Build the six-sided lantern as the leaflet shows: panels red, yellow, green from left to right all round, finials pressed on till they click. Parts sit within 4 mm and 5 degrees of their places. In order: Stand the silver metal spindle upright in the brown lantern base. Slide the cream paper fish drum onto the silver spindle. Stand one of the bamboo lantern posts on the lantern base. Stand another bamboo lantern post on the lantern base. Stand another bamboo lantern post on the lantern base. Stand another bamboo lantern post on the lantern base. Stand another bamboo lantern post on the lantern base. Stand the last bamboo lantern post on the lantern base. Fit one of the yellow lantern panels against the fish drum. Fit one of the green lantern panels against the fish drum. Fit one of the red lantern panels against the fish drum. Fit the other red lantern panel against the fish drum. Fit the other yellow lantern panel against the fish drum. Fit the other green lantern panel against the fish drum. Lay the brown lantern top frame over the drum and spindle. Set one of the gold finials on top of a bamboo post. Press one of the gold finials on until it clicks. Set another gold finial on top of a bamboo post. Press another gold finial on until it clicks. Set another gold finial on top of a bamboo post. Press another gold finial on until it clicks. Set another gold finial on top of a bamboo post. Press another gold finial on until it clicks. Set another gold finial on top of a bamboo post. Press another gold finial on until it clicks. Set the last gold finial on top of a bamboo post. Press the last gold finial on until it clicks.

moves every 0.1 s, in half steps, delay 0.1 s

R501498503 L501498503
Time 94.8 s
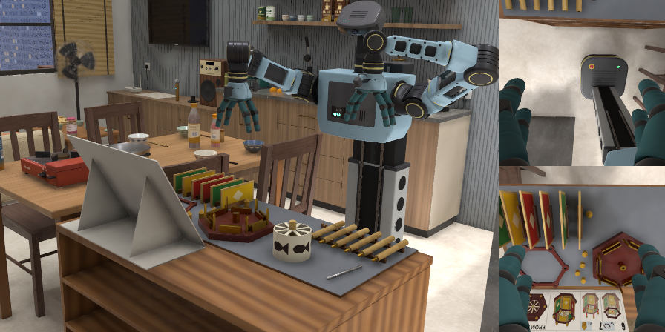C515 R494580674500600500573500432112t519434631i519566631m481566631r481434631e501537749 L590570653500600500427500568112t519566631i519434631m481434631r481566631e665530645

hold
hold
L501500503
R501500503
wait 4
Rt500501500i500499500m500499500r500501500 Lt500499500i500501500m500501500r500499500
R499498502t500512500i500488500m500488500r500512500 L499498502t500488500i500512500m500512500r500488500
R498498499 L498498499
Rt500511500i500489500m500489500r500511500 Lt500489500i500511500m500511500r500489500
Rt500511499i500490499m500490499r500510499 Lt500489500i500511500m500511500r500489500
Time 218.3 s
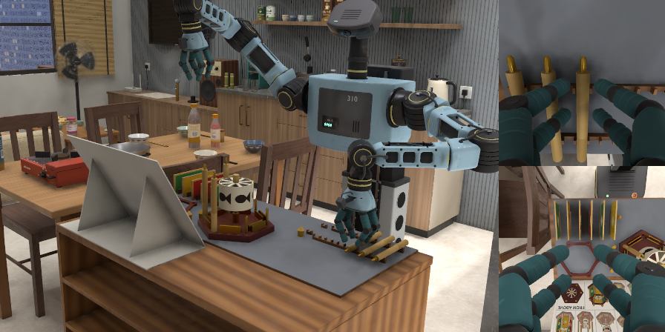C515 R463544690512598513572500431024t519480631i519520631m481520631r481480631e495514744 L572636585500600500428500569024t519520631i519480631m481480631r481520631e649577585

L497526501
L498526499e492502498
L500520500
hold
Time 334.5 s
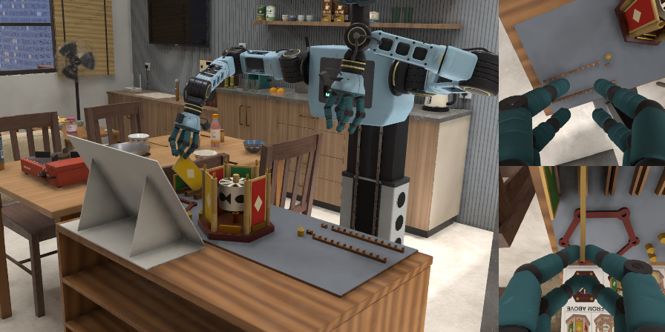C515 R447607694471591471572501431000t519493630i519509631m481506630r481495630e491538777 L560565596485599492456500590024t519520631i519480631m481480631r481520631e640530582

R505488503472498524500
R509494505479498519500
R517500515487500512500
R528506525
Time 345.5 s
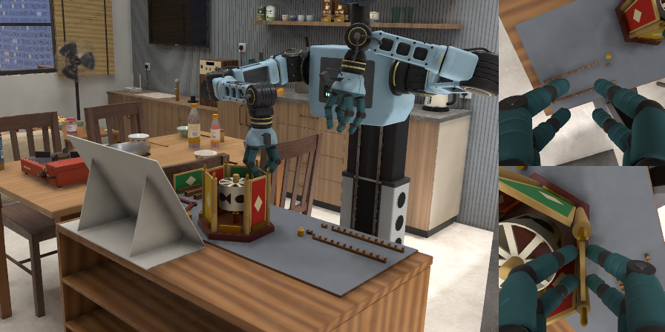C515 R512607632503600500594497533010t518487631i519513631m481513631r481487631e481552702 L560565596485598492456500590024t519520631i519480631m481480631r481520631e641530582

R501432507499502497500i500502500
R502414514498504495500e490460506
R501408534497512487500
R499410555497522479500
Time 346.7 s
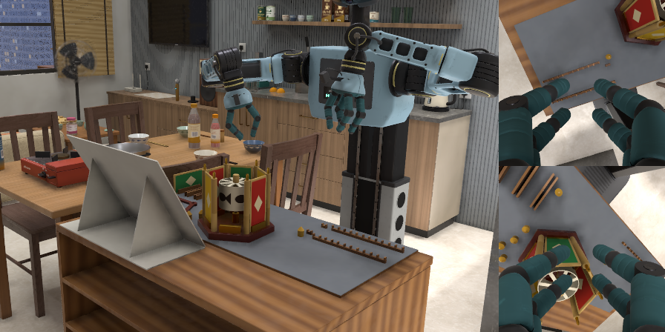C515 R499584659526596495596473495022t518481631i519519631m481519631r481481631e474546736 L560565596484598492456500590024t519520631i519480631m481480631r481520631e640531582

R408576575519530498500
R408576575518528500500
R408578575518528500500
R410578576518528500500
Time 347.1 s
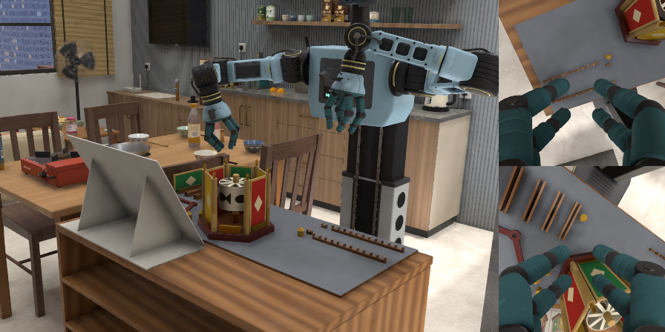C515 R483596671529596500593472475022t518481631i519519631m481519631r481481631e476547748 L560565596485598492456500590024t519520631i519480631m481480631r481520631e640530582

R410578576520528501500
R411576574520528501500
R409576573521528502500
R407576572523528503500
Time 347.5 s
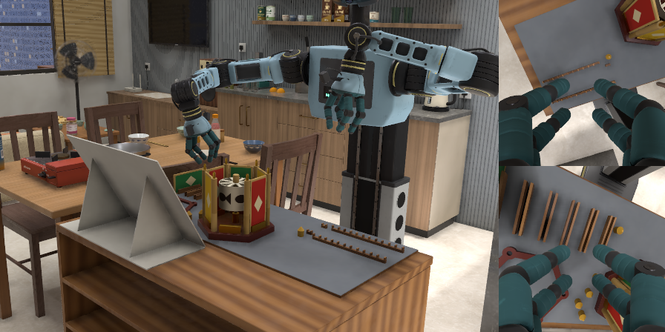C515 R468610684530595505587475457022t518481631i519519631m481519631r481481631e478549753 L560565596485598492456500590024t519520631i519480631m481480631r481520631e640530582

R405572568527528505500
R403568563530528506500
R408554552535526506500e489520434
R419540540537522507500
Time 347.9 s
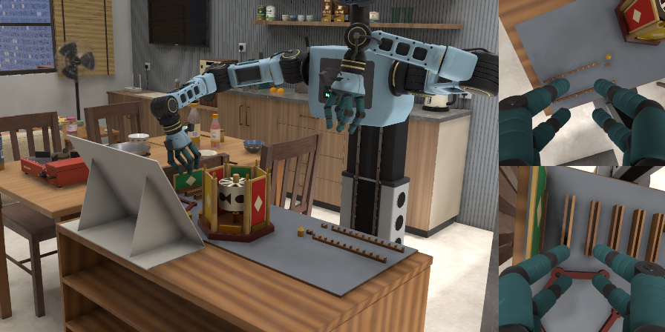C515 R451622696532594514578482440022t518481631i519519631m481519631r481481631e477552749 L560565596485598492456500590024t519520631i519480631m481480631r481520631e640530582

R439520523532514507500
R460506509526508506500
R481498502
R494496499509500505500
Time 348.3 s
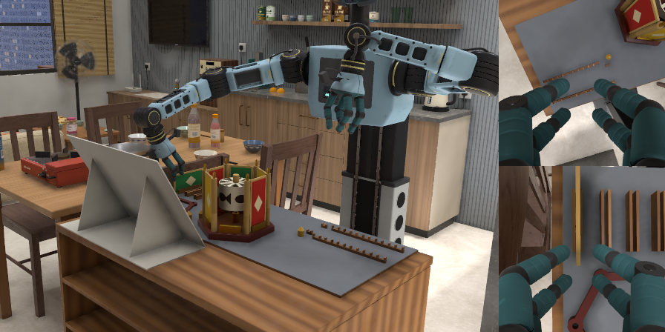C515 R439627702532591528572496430022t518481631i519519631m481519631r481481631e475555737 L560565596485599492456500590024t519520631i519480631m481480631r481520631e640530582

hold
hold
hold
hold
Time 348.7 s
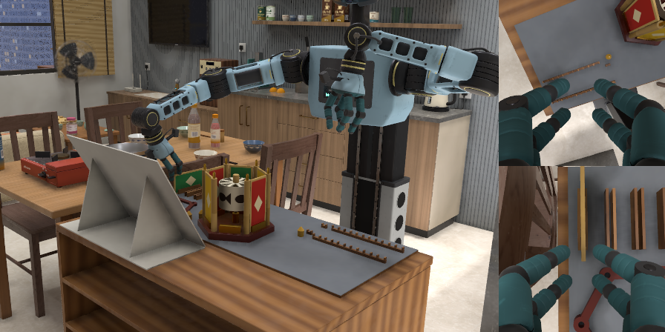C515 R438627702531590531572500430022t518481631i519519631m481519631r481481631e475555735 L560565596485598492456500590024t519520631i519480631m481480631r481520631e641530582

hold
hold
R505496498
hold
hold
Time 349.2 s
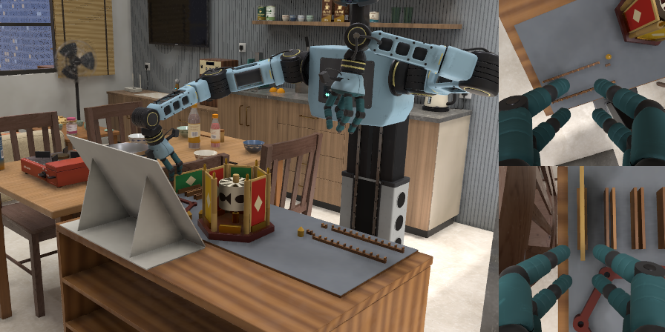C515 R438627702530590531572500430022t518481631i519519631m481519631r481481631e475555735 L560565596485599492456500590024t519520631i519480631m481480631r481520631e641530582

hold
hold
R502510501
R502522501
R502528501
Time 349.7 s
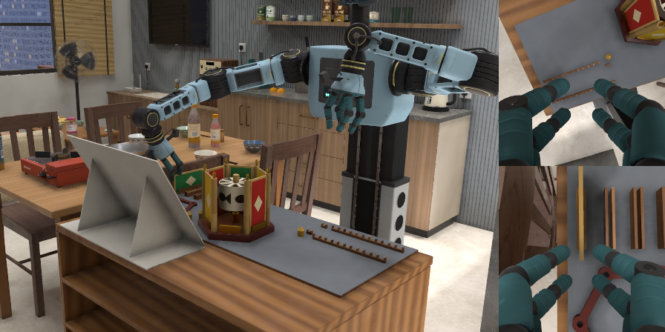C515 R438628701531590531572500430022t518481631i519519631m481519631r481481631e475555735 L560565596485599492456500590024t519520631i519480631m481480631r481520631e641530582

R503528499
hold
R504510502
R504502502500500500500
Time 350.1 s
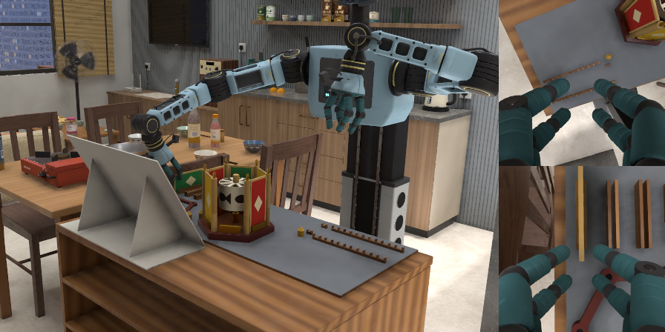C515 R438632701531590531572500430022t518481631i519519631m481519631r481481631e476557733 L560565596485599492456500590024t519520631i519480631m481480631r481520631e640530582

hold
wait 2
R503500499t500504500i500495500m500495500r500505500
R503502499
R502502501t500504500i500494500m500495500
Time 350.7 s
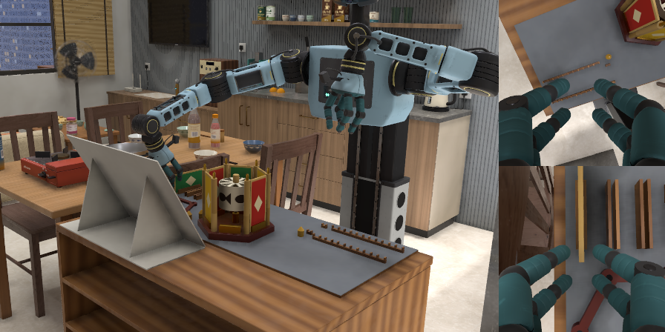C515 R439633701531590531572500430021t518481631i519518631m481518631r481482631e476558733 L560565596485599492456500590024t519520631i519480631m481480631r481520631e641530582

Rt500504500i500494500m500495500r500505500
Rt500504500i500494500m500495500r500505500
R502496501t500504500i500494500m500495500
R502488501496500504500t500504500i500494500m500495500r500505500
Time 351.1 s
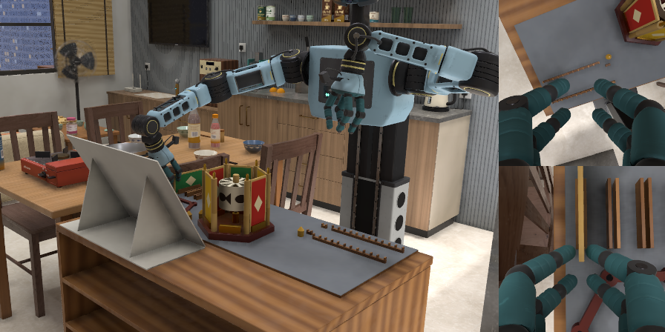C515 R438633701531590531572500430008t518487631i519511631m481512631r481488631e476558732 L560565596485599492456500590024t519520631i519480631m481480631r481520631e641530582

R504478502490500511500t500504500i500495500m500495500r500505500
R504462504479500519500t500499500i500499500m500495500r500505500
R506448505474500525500t500501499i500497498m500498499r500501499
R506440505468500528500t500506497i500489495m500492496r500507496
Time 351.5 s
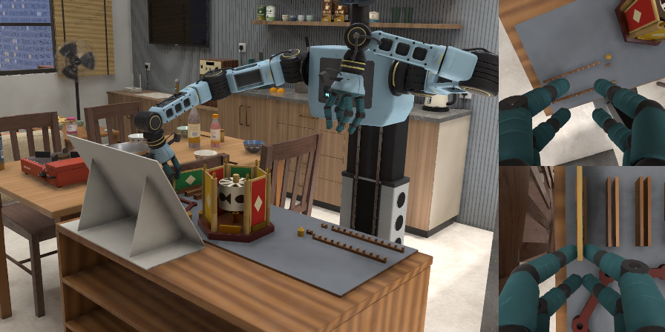C515 R438630701526593527572500430003t518489631i519508632m481507631r481493631e476556739 L560565596485599492456500590024t519520631i519480631m481480631r481520631e641530582

R506438505466500532500t500511495i500483491m500486492r500514492
R507438504463500533500t500513494i500480489m500482490r500518490
R507442504464500531500i500481490
R507446504464500531500
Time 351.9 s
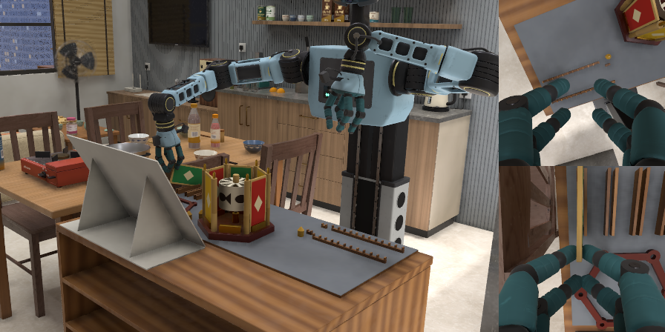C515 R438621702508599509572501431000t518490630i519506631m481505630r481494630e479548757 L560565596485599492456500590024t519520631i519480631m481480631r481520631e640530582

R506450505464500531500t500512495
R504454504464500531500
R504458504465500534500
R504466504465500534500
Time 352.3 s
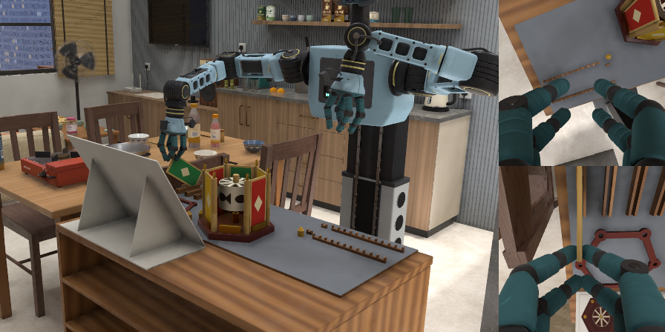C515 R439612702489599488572500431000t518490630i519506631m481505630r481494630e486542771 L560565596485599492456500590024t519520631i519480631m481480631r481520631e640530582

R507472504465500534500
R505478503464500531500
R504482502467500530500e547478544
R505488503472500524500
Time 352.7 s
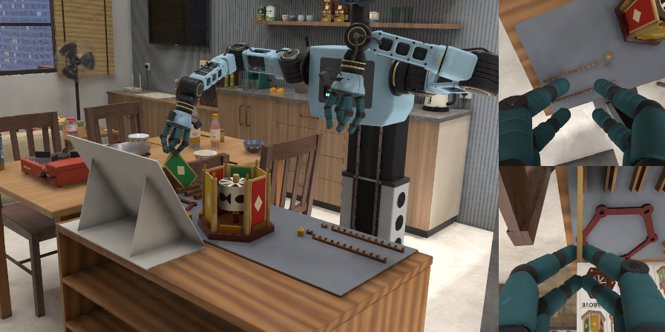C515 R439607702469590469572501430000t518490630i519506631m481505630r481494630e495535781 L560565596485599492456500590024t519520631i519480631m481480631r481520631e640530582

R506492505479500519500
R517500515487500512500
R528506525
R536508536
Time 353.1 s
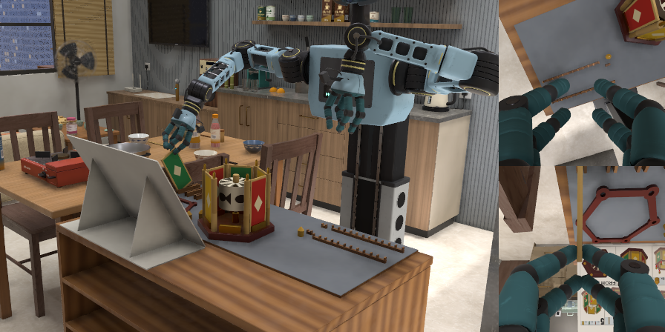C515 R439605702459581458572500430000t518490630i519506631m481505630r481494630e501533785 L560565596485599492456500590024t519520631i519480631m481480631r481520631e640530582

R542512541
R541516543
R539518542
R536518539
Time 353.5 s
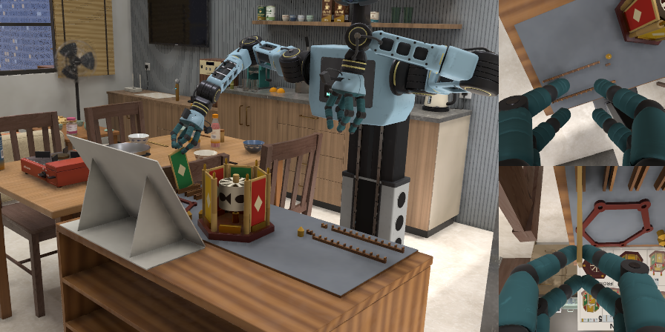C515 R446606708458580457572500430000t518490630i519506631m481505630r481494630e507529789 L560565596485598492456500590024t519520631i519480631m481480631r481520631e640530582

R535516533
R522512522
R512508513
hold
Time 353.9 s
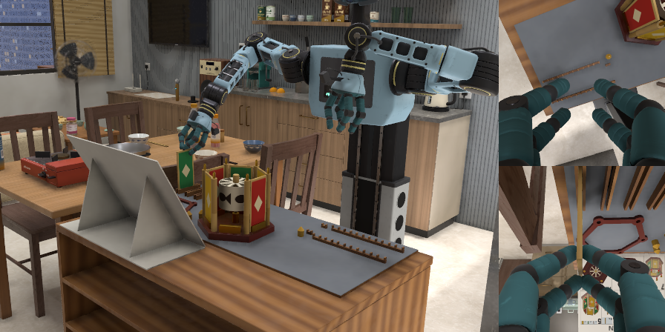C515 R451609714458580457572500430000t518490630i519506631m481505630r481494630e513526791 L560565596485599492456500590024t519520631i519480631m481480631r481520631e640530582

hold
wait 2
R501500503t500506498i500490496m500491496r500508496
R499498502501500498500t501500500i500499500m500499500r500499500
R499498502504500496500t500498500i500502500m500502500r500498500
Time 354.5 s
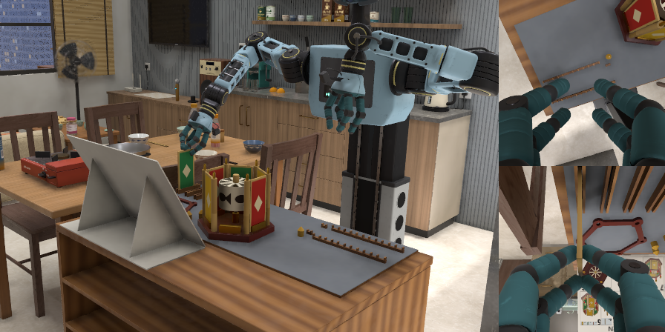C515 R451609714458580457572500430000t518490630i519506631m481505630r481494630e513526792 L560565596485599492456500590024t519520631i519480631m481480631r481520631e640530582

R498500499510500489500t500496500i500504500m500504500r500496500
R498500499518500482500t500491500i500512499m500511500r500491500
R497502496526500475500t500491500i500512499m500511500r500491500
R498502495531500471500t500496501i500509500r500492501
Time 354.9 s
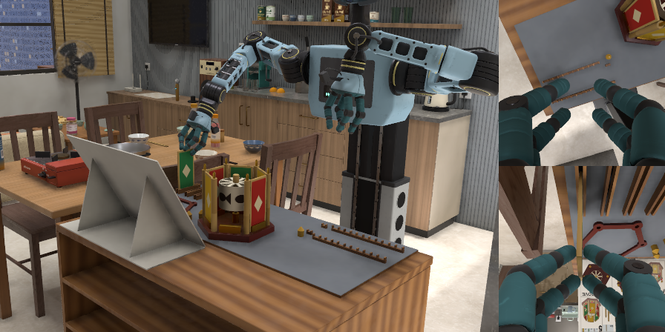C515 R451609715462584461572500430009t518485631i519511631m481510630r481489630e511525790 L560565596485598492456500590024t519520631i519480631m481480631r481520631e640530582

R498502495533500470500i500504500m500505500
R498502495534500468500t500501500i500501500
R498502495534500468500
R498502495532498467500r500499500
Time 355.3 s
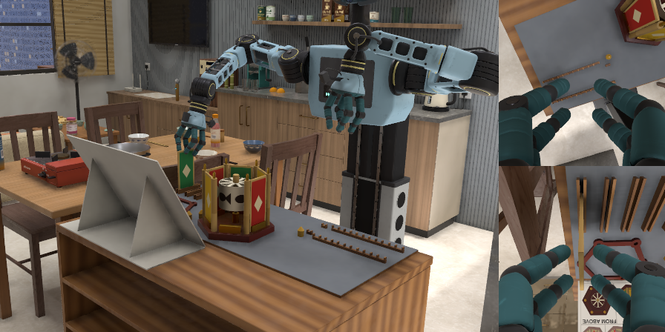C515 R450610714478595478571500430022t519481631i519519631m481518631r481482631e502529786 L560565596485598492456500590024t519520631i519480631m481480631r481520631e640530582

R498502495531500471500
R498502495526500475500
R500502496520500483500
R501500498512500490500
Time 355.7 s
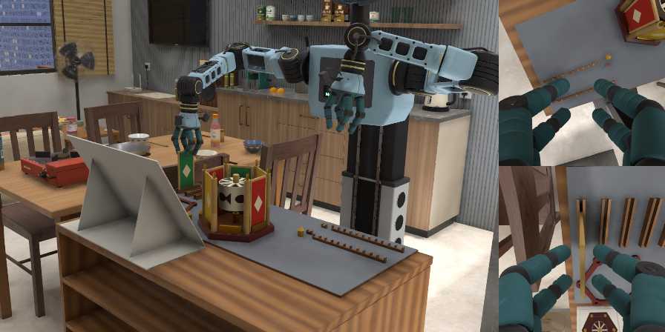C515 R450611714496600495572499430022t519481631i519519631m481519631r481481631e493535779 L560565596485598492456500590024t519520631i519480631m481480631r481520631e640530582

hold
hold
hold
hold
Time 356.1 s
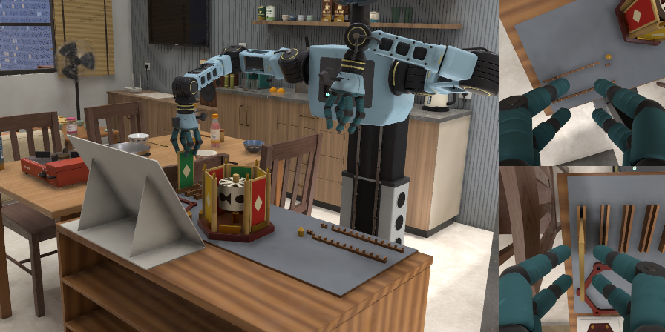C515 R450611714501600500572499430022t519481631i519519631m481519631r481481631e490537776 L560565596485598492456500590024t519520631i519480631m481480631r481520631e640530582

R503500499
R503502499t500504500i500495500m500496500r500505500
R501504498
R499504497t500504500
Rt500504500i500495500m500496500r500505500
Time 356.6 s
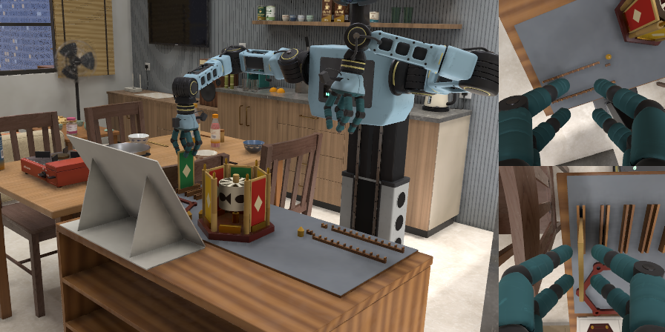C515 R450611713500600500572500430016t519484631i519516631m481516631r481484631e490537776 L560565596485599492456500590024t519520631i519480631m481480631r481520631e640530582

Rt500504500i500495500m500496500r500505500
Rt500504500m500496500
Rt500504500i500495500m500496500r500505500
Rt500504500i500495500m500496500r500505500
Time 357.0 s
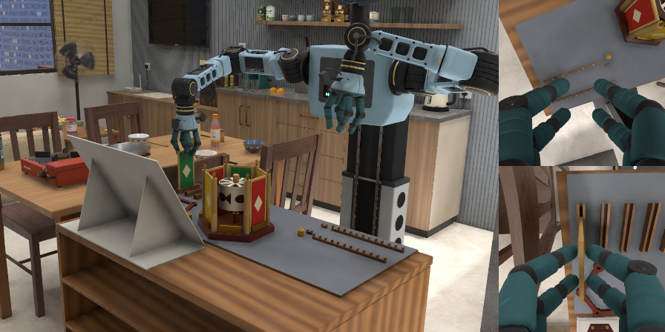C515 R450612713500600500572500430006t519489631i519511631m481512631r481489631e490538776 L560565596485599492456500590024t519520631i519480631m481480631r481520631e640530582

R504488502t500504500i500495500m500496500r500505500
R504472502t500501500i500498499m500499500r500501499
R503456495t500509495i500485492m500486493r500515492
R501450485499504502500t500518490i500472483m500473484r500527483
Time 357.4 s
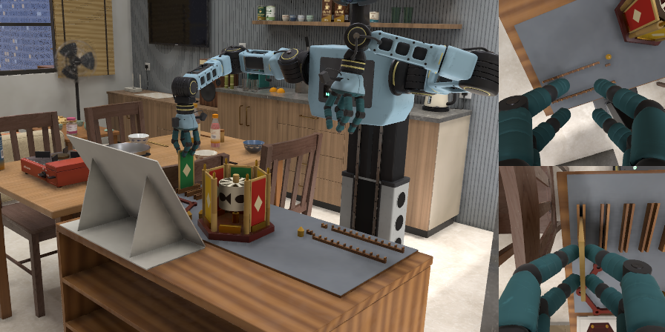C515 R450610713500600500572500430002t518491631i519509632m481510631r481492632e490537776 L560565596485599492456500590024t519520631i519480631m481480631r481520631e640530582

R498450461496512500500t500523485i500466475m500466476r500534475
R493456429491524500500t500522487r500533477
R491460403489532499500t500521487m500468477
R489460385487538498500r500532477
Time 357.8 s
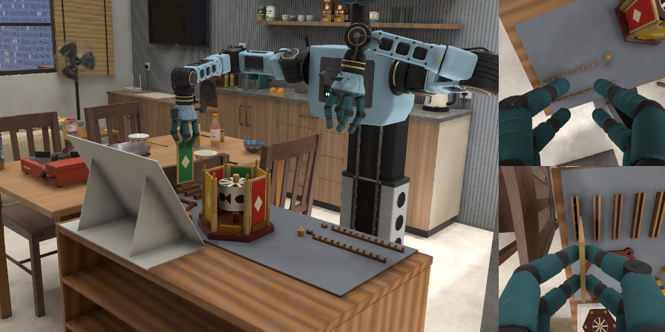C515 R449602707500600498567498426000t518493630i519507630m481508630r481494630e488538774 L560565597485598492456500590024t519520631i519480631m481480631r481520631e640530582

R486458376485540499500i500467476
R485456376485542499500
R485456376485542499500e459520408
R482456376485542499500e464514403
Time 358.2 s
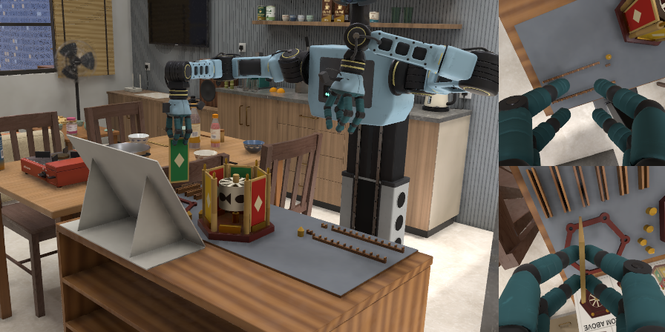C515 R446596687500600490549491413000t518493630i519507630m481508630r481494630e481545761 L560565596485599492456500590024t519520631i519480631m481480631r481520631e640530582

R480454376484542501500
R479454377484542501500
R484454377483542498500
R491456377481540493500
